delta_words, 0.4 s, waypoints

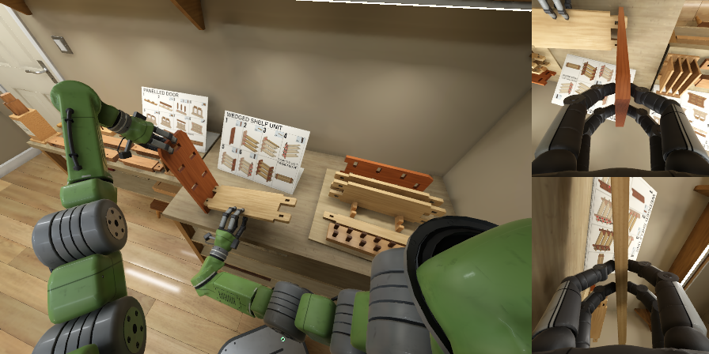R -102 669 417, 35 -12 93, -29 -96 -2, 9, tips 19 -12 145, 18 13 146, -18 13 146, -18 -12 145. L -328 434 529, 38 84 40, -91 24 35, 9, tips 18 14 146, 18 -11 146, -18 -12 145, -18 13 146. Base. Head -18 48. Camera 1546, 0 74 67, 100 0 0

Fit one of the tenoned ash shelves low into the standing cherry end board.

R left 25 down 9 away 10 tipaway 0 close 9t500523488i500461473m500461474r500535480 L down 5 near 1 tipnear 1 close 9t500474486i500536476m500538475r500461474 B500500500
